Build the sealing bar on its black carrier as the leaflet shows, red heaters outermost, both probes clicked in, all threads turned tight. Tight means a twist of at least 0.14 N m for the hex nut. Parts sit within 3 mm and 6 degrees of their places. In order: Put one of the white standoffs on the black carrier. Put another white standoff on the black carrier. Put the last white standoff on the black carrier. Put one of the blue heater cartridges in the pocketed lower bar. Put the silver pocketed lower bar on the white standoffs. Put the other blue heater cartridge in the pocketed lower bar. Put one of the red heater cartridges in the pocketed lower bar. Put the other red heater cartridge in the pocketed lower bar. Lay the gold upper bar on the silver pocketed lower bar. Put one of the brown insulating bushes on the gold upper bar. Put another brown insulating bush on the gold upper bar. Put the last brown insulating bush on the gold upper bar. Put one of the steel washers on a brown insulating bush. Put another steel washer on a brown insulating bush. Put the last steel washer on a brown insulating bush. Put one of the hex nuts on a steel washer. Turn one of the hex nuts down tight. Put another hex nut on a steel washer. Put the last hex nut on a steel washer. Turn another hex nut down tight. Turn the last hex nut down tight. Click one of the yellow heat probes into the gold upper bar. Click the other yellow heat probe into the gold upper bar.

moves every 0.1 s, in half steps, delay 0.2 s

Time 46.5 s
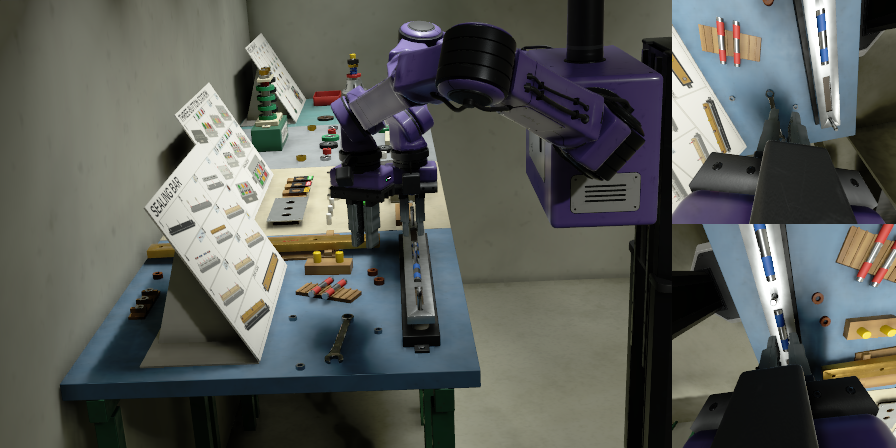C518 R525646664500600500400500505016e537572744 L502635616500600500588500452016e540552548

R405516466500528500500e471512449
R391528461500532500500e466522439
R387532459500534500500e466530433 L500500500
R385532461500534502500e470532431
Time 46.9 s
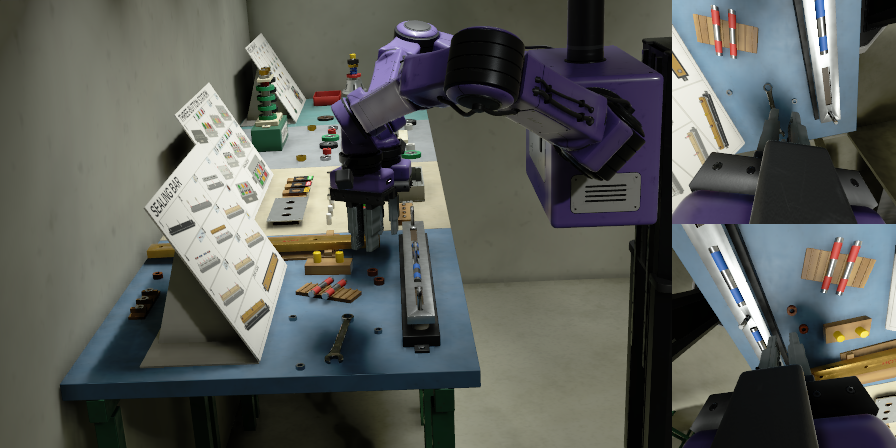C518 R511645658501600500402501520016e534571738 L502635613499600500587500452016e542553544

R389534461500532502500e474532425
R405544466498528502500e478540431
R425554474498522502500e485544442
R456554485
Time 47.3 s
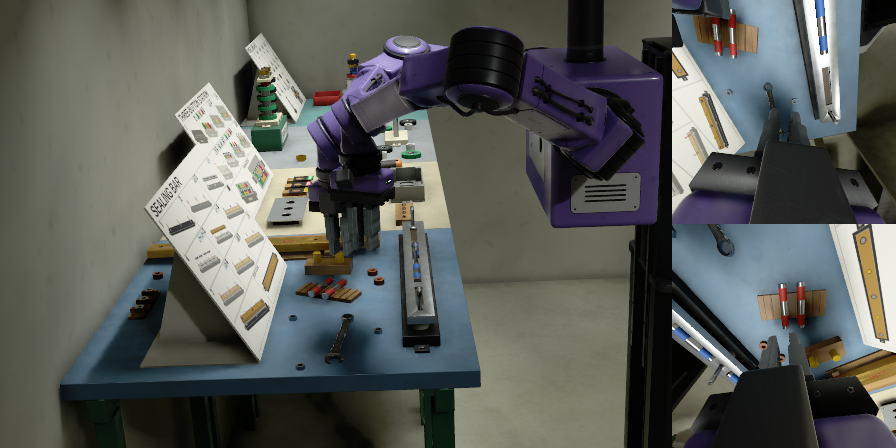C518 R489652651502600500409501541016e528576724 L502635613499600500588500452016e542553544

R480544495
R496526500
hold
R500502500500500502500
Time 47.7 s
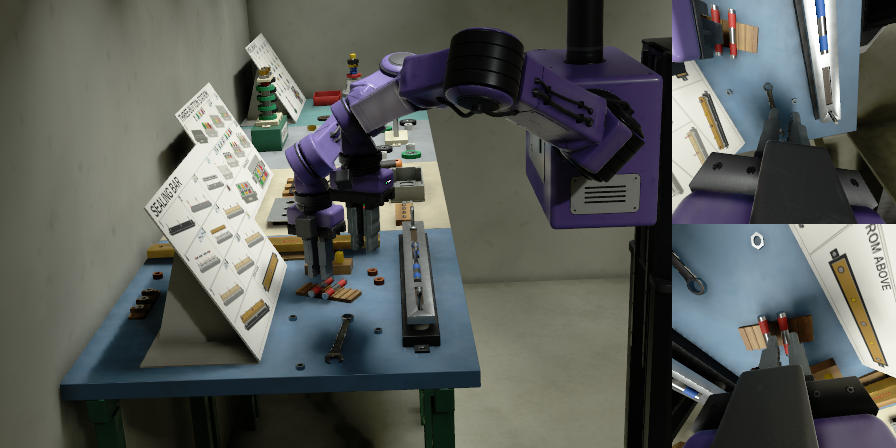C518 R481661648501600500412501548016e526583715 L502635613499600500588500452016e542553544

R500500500
hold
R500504500
R498512502500502502500
